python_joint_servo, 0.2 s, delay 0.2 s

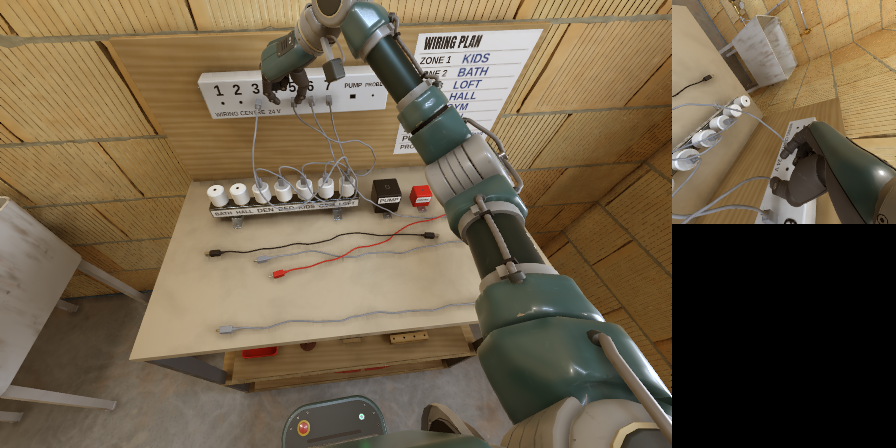R joints 79 17 -44 70 74 -80 -53, 687 7 314, 44 0 -90, 5 100 3, 17, tips 15 25 124, 15 69 125, 6 44 74, -10 40 66, -22 39 59. Torso joints 750. Base. Head -9 52. Camera 129 -15 584, 60 -9 -79, -15 -99 0
arm.servo_j([1.379, 0.303, -0.771, 1.228, 1.292, -1.404, -0.926])
arm.gripper.move(0.017)
arm.move_thumb(0.015, 0.025, 0.124)
arm.move_index(0.015, 0.069, 0.125)
arm.move_middle(0.006, 0.044, 0.074)
arm.move_ring(-0.010, 0.040, 0.066)
arm.move_little(-0.022, 0.039, 0.059)
torso.move(0.750)
base.move(0.000, 0.000, 0.000)
head.move(-0.152, 0.910)

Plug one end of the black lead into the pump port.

arm.servo_j([1.317, 0.263, -0.790, 1.463, 1.152, -1.392, -0.404])
arm.move_thumb(0.015, 0.024, 0.124)
arm.move_little(-0.021, 0.039, 0.059)
head.move(-0.153, 0.909)
